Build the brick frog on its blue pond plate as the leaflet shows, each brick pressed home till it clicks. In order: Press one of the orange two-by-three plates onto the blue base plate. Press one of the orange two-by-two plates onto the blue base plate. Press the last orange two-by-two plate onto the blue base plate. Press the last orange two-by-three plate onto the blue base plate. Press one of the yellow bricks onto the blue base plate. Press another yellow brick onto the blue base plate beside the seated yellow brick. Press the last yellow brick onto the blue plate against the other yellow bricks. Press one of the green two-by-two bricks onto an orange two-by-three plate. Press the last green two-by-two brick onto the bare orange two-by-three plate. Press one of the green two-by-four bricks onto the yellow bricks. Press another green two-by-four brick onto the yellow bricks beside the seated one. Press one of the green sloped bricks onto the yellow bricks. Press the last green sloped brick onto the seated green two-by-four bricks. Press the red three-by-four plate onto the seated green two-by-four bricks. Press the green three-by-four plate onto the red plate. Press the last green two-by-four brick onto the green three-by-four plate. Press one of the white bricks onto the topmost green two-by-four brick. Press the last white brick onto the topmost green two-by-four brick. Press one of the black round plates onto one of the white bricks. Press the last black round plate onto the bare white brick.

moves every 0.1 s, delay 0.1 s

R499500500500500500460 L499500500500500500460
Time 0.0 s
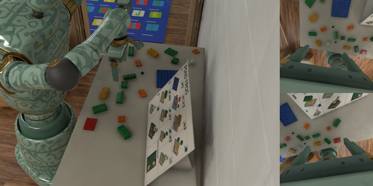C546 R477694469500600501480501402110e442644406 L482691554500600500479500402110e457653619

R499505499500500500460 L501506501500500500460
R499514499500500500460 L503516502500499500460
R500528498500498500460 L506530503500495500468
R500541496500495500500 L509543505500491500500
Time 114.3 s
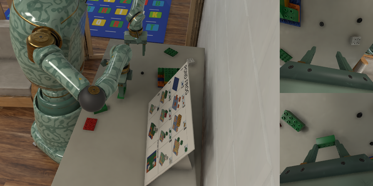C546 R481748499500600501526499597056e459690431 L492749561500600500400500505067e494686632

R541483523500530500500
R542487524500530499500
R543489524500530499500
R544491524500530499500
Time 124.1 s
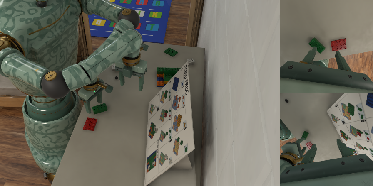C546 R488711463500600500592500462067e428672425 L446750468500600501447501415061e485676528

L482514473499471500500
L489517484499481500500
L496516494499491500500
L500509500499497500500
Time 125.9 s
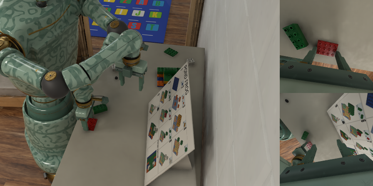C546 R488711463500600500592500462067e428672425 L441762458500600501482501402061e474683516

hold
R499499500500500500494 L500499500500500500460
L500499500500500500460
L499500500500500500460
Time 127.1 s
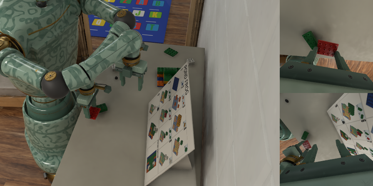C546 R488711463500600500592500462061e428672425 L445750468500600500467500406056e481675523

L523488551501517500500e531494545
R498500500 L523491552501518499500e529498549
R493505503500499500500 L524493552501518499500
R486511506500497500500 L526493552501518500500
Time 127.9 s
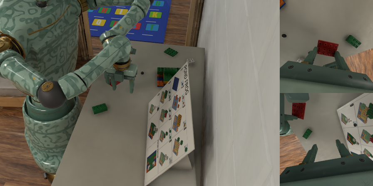C546 R476723468501600500598499482061e423681419 L471742511500600499422500437056e503671574

R464533514500479501500 L549492527501517499500
R464534515501479501500 L553492521501517500500
R465534514501479501500 L555492514501518499500
R467534513500479501500 L557492509500518499500
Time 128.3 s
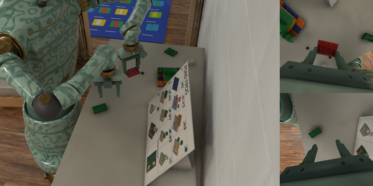C546 R461738474501600500599499513061e419690415 L493738520500600500409500459056e503673590

R471533512500481500500 L557493506500517499500
R476531510500484500500 L557494505500517499500
R486525506500489501500 L557496503500518499500
R495517502 L556499503500517499500
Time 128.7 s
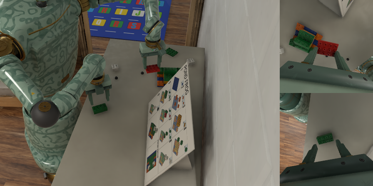C546 R452750478501600500594500535061e416696415 L514736522499600500402499481056e502675593

R499509500500499500500 L552505503500516499500
L544512503500515499500
L527517502500510499500
L511518500500505498500
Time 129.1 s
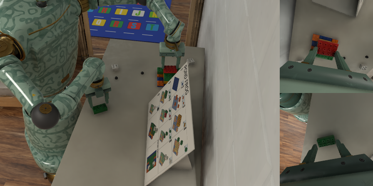C546 R451754478500600500593500537061e416698415 L535740523499600500400499504056e503681587

L502511500
L500504500
hold
hold
hold
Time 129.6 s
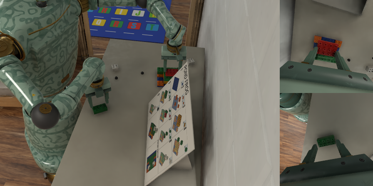C546 R451754478500600500593500537061e416698415 L536743523500600500400500506056e503683587

L497501502501499501500
L496504504
L497508503501499500500
L499511501
L499510501
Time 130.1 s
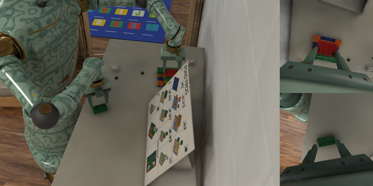C546 R451754478500600500593500537061e416698415 L535746524500600501400500505056e503684587

L500509502
L500508502
L499507501
L498504500
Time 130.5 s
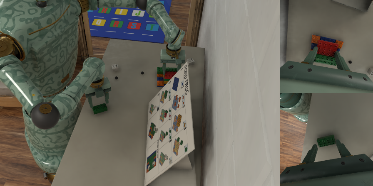C546 R451754478500600500593500537061e416698415 L535750524500600501400500505056e503686587

L497503500
L498504500
L498508500
L498511500
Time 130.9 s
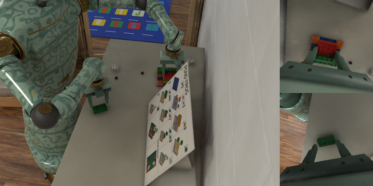C546 R451753478500600500593500537061e416698415 L534750524500600501400500505056e503687587

L499514500500500501500
L499517501
L499517501
L498518501
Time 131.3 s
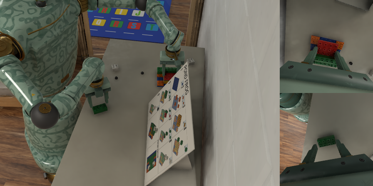C546 R451753478500600500593500537061e416698415 L534751524500600501400500505057e503687587

L498516501
L498509501
L498502501
L498500500
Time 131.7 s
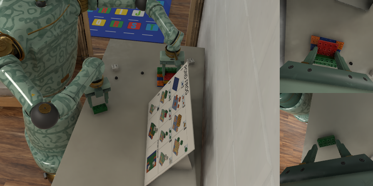C546 R451754478500600500593500537061e416699415 L534751524500600501400500505057e503687588

hold
L499500500
hold
L499500501500500501511
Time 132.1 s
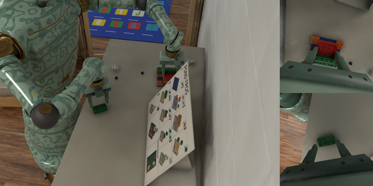C546 R451753478500600500593500537061e416698415 L534751524500600501400500505056e503687588

hold
hold
hold
L500498500
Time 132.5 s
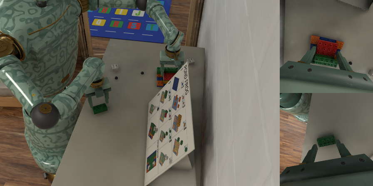C546 R451753478500600500593500537061e416698415 L534751524499600501400499505067e503687588

L500490500500501500500
L500480503500502500500
L502473517500507500500
L504472532500512500500
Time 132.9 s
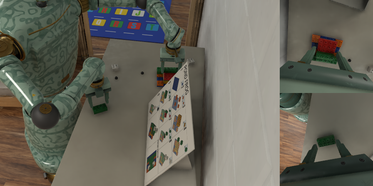C546 R451753478500600500593500537061e416698415 L534746525499600501400499507067e503685588

L506481544500514499500
L507492551500515500500
L507500554500515500500
L507505554500515500500
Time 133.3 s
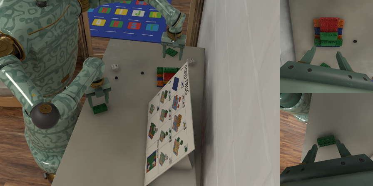C546 R451753478500600500593500537061e416698415 L537739545500600501404500529067e500682603

L507507552500515500500
L507510551500515500500
L507514551500515500500
L507518549500515500500
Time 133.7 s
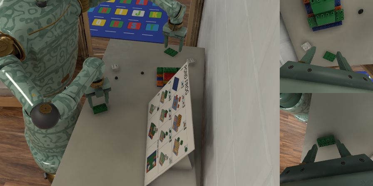C546 R451753478500600500593500537061e416698415 L541744570500600500414500552067e491685621

L506524541500514499500
L504529530500512499500
L502526516501508500500
L500519505500504500500
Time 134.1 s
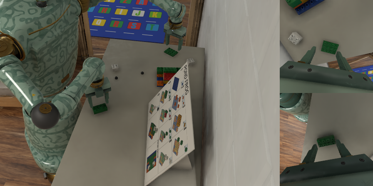C546 R451753478500600500593500537061e416698415 L543754583500600500424500565067e487687626

L499510500500502499500
hold
hold
hold
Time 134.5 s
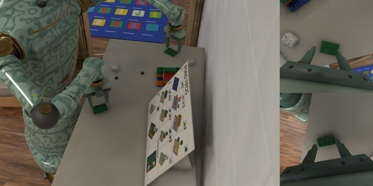C546 R451753478500600500593500537061e416698415 L542758583500600500426500567067e486689626

hold
L497501502500500500494
L493503503501500501500
L493506504
L496508503
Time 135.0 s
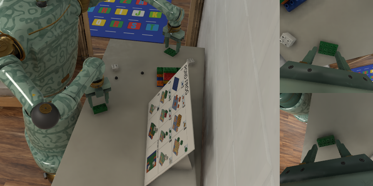C546 R451753478500600500593500537061e416698415 L541759584499600501426499567061e486689627

L498508502
L499507500
L499504500
hold
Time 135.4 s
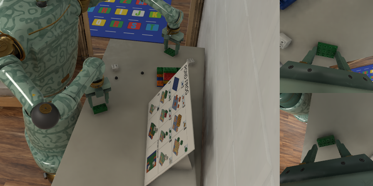C546 R451754478500600500593500537061e416698415 L540762585499600501426499567061e486690627

hold
L500499500500500500460
L500499500500500500460
L499499500500500500460
L499499500500500500490
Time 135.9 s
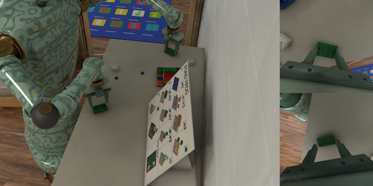C546 R451754478500600500593500537061e416698415 L540762585499600501426499567056e486690627

L500498500500500500490
L500490499500499499490
L499480496500498499500
L497471484500493500500
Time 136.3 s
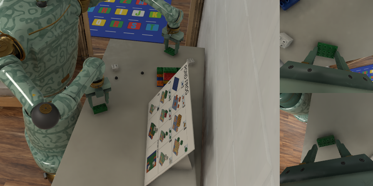C546 R451754478500600500593500537061e416698415 L540759584500600501425499566056e485689627

L496467469500488501500e510490489
L495470457500485501500
L495476452500485501500
L494482449499485500500
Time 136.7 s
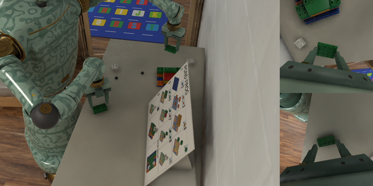C546 R451754478500600500593500537061e416698415 L539747570500600501414499552056e489686623

L494484447499485500500
L494486447500485500500
L494487448500485500500
L494489447499485500500
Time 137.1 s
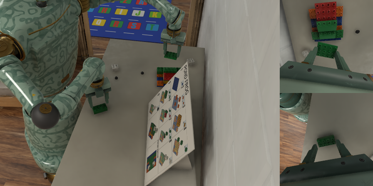C546 R451754478500600500593500537061e416698415 L536741548500600501405499531056e497684610

L495491447499485500500
L495497451499486500500
L495504458500488500500
L497510475500492499500
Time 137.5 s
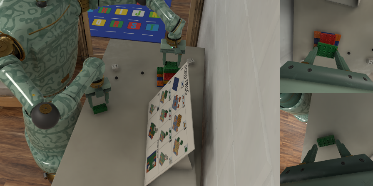C546 R451754478500600500593500537061e416698415 L534738526499600500401499510056e502682592

L498514491499496499500
L499510499
hold
L500499501500500500500
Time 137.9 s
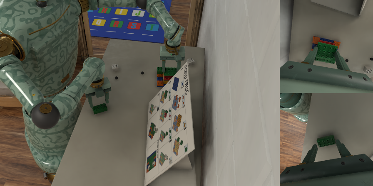C546 R451753478500600500593500537061e416698415 L534743522500600500400500505056e503684587

hold
hold
hold
hold
R499505500501499500500 L500504501501499500500
